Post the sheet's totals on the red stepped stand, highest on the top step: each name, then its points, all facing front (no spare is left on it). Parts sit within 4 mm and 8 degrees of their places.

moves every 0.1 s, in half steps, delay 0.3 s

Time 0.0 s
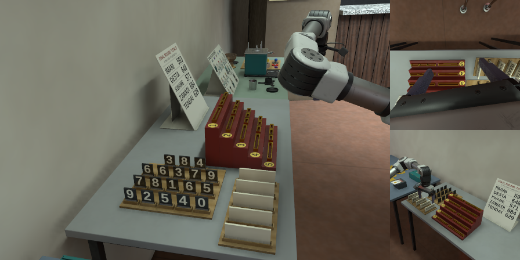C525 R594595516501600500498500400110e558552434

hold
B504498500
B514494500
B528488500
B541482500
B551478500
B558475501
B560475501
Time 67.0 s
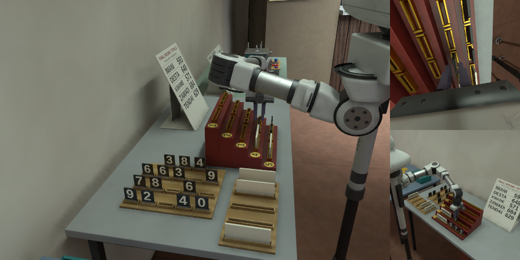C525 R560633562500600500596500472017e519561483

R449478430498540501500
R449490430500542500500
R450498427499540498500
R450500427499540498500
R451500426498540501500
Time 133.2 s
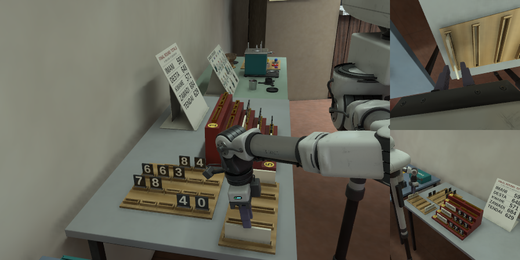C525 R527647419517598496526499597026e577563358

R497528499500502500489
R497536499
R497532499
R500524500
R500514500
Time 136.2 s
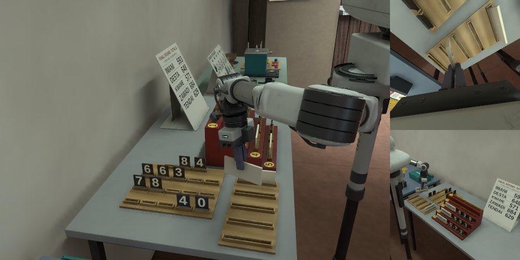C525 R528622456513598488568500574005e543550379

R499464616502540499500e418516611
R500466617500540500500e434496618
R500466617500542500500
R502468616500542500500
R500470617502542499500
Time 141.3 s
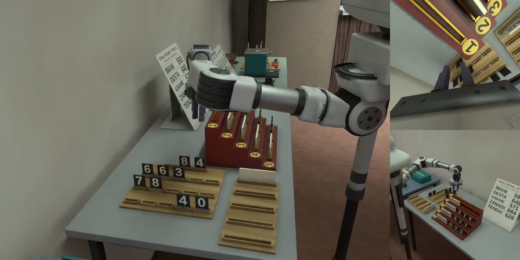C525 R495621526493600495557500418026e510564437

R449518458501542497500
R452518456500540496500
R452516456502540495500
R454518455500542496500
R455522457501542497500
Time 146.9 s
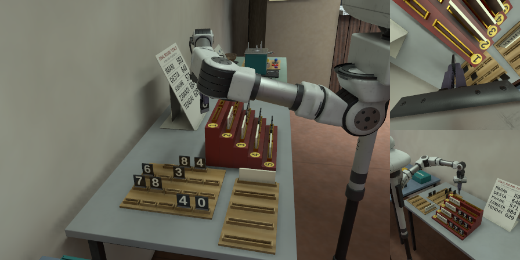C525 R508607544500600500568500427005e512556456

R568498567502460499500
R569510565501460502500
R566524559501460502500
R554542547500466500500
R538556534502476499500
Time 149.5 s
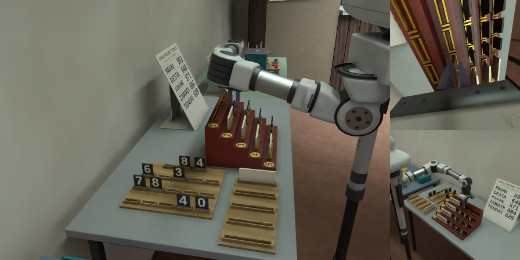C525 R536624570500600500597500476017e518561481

R500478500
R498456497
R488438484500506500500
R478440464498514501509
R460450438498522501500
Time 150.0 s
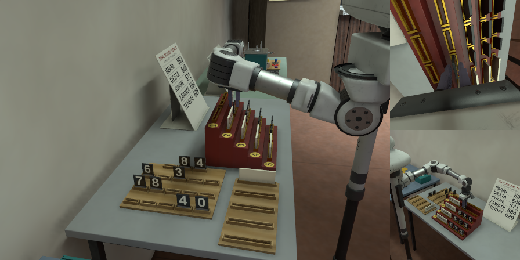C525 R536622570500600500597500476017e519559481

R448470417500530500500
R441492405500534500500
R442508402499536498500
R445520403499534498500
R447524402500534500500
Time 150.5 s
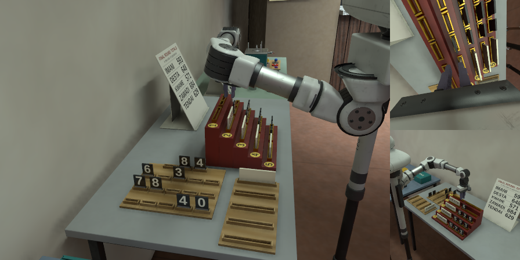C525 R527610557500600500591500459026e514554464

R448528401498536501500
R450528400498536501500
R450528400497536499500
R452528399499536498500
R454528399499538498500
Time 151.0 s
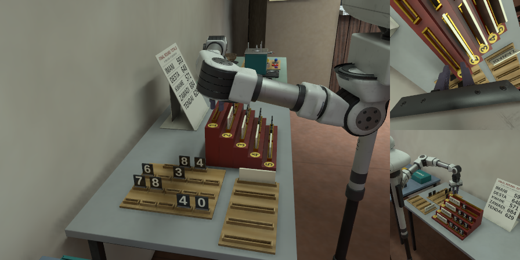C525 R514615532500600500575500433026e511559438

R454530399500538500500
R457530400498540501500
R460528401498540501500
R464524403500540500500
R464522403500540500500
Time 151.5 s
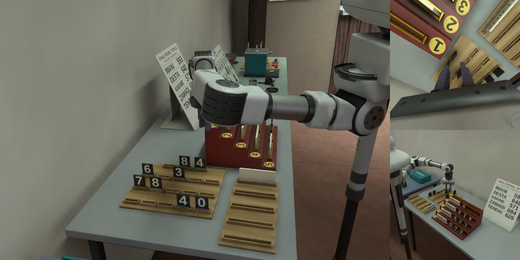C525 R502623507500600501550500413026e514566414

R465520405499540498500
R468520408497540499500
R470520411498540501500
R473524412500540500500
R476532413500538500500
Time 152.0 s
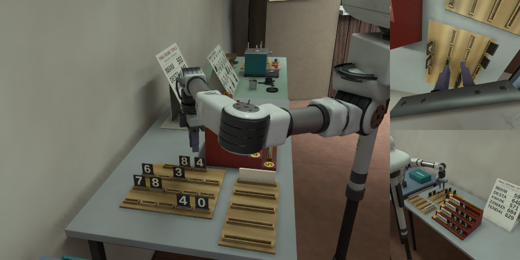C525 R492628483500600501517500401026e523571395

R476540417500538500500
R480550433498532501500
R487554452498524501500
R495550475
R497538490500504500500e502524496
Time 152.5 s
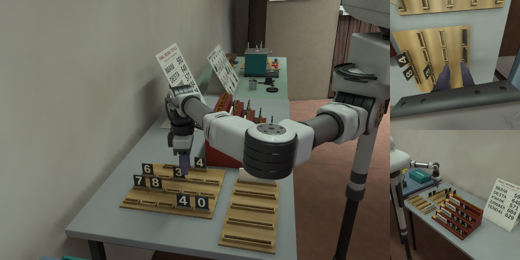C525 R486636461500600501483501401026e533576382

R500524500e499520503
R500514500
R500506500
hold
hold
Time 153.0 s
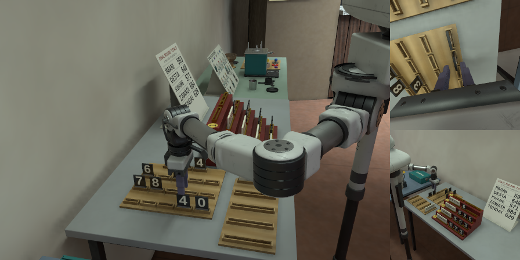C525 R484646456500600500476500403026e534582380

R498514501
R498528501500502500489
R500536500
R500534500
R500526500
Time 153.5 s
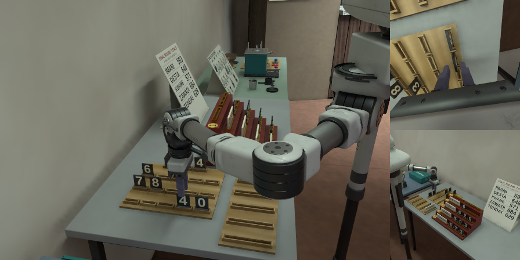C525 R484650456500600500475500403026e534583380

R500516500
R500506500
hold
hold
R500500500500500500485
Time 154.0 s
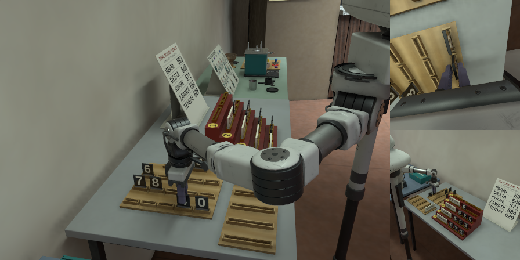C525 R484655456500600500475500403015e534586381

hold
hold
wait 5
R500476500
R500448504500498500500
R505422520500494500500
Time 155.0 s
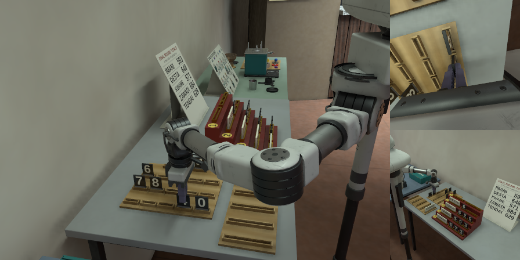C525 R484655456500600500475500403005e534586381

R511412540500488500500
R518412564500480500500
R521418582500474500500
R526428595500472500500
R527434600500470500500
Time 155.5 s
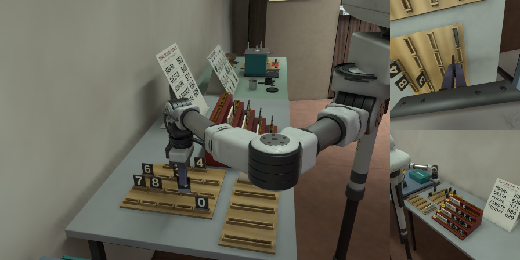C525 R486637463500600500483500401005e531576384

R529440603500468500500
R531446607502468499500
R533452608502468499500
R533456608500468500500
R534460609500466500500
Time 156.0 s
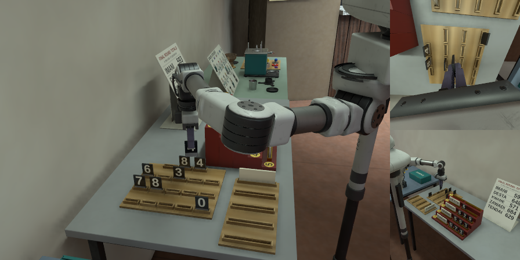C525 R493621489500600500509500400005e520566402

R538464612500466500500
R538466612502466499500
R540470611501466502500
R541474613501466502500
R542476612501466502500
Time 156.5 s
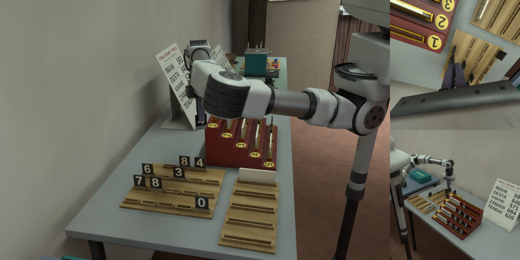C525 R502611516500600499537499407005e513558426

R543480613502466499500
R545484612502466499500
R548488613503466501500
R550488612501466502500
R553492610501464502500
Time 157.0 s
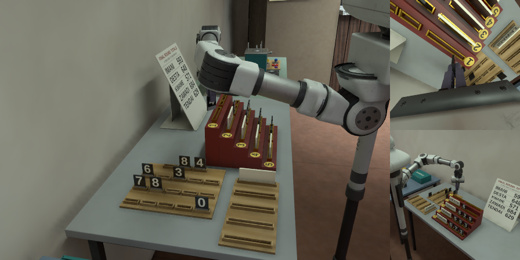C525 R513605544501600499563499422005e513552454

R555494609500462500500
R556498604502460499500
R560504597503460501500
R559518579501460502500
R554532559501460502500
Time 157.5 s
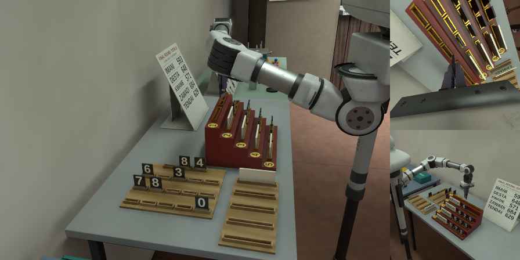C525 R527603572501600499584499446005e521551481

R540550530502466499500
R527560508502476499500
R512554498500488500500
R503540498
R500524500
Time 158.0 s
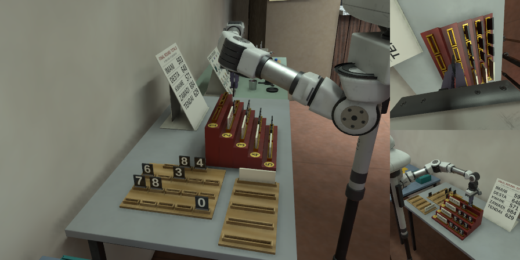C525 R539614584500600500597500475005e527555494

R500514500
hold
R500502500
hold
hold
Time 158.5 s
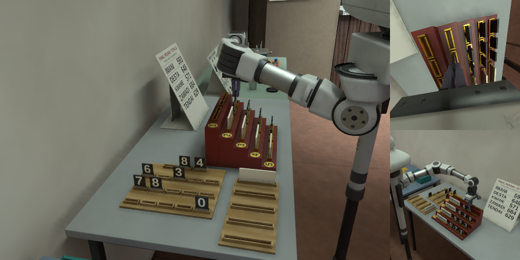C525 R539619584500600500597500476005e527557494

R500510500
R502520499
R502526499
R500526500
R498522501500498500500
R500516500500498500512
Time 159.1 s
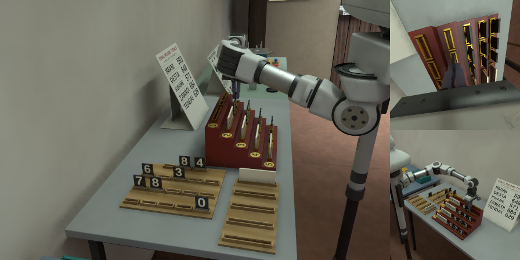C525 R540622584500600500597500476005e526559494

R500508500
hold
hold
hold
hold
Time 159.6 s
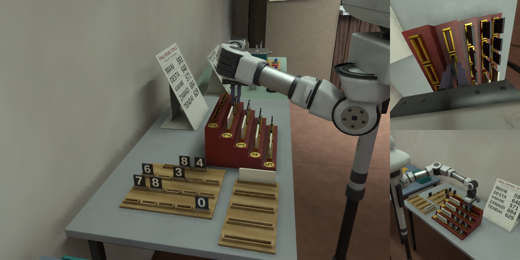C525 R539625584500600500597500477017e526561494

hold
R500476500
R499452498500502500500
R486432487500510500500
R472432470500520500509
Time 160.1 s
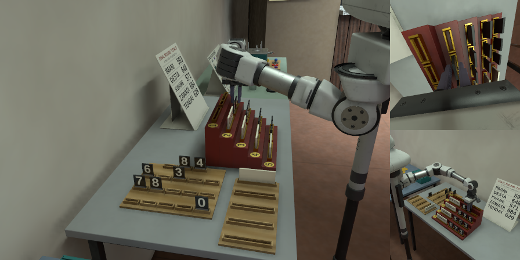C525 R539624584500600500597500477017e526560494

R457446456500530500500
R446466445500538500500
R441488441500540500500
R442502439499542498500
R444512438497542499500
